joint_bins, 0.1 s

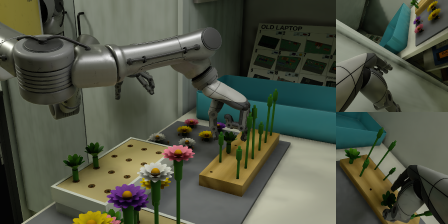R joints 65 43 -56 79 -131 68 -132, 746 -139 88, 0 0 -100, 100 3 0, 32, tips 13 17 134, 16 84 136, 7 47 80, -11 44 71. L joints -1 7 -45 139 -51 -111 25, 396 207 72, 11 37 -92, -95 -24 -21, 104, tips 9 10 133, 25 -112 135, 6 -113 135, -11 -113 131. Torso joints 712. Base. Camera 769 -1013 459, -19 92 -34, 98 20 -1

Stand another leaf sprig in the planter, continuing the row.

128 128 128 128 128 128 128 72 128 130 128 128 125 128 128 128 128 128 128 128 128 128 128 128 128 128 128 255 128 128 128 128 128 128 128 128 128 128 128 128 128 128 128 128
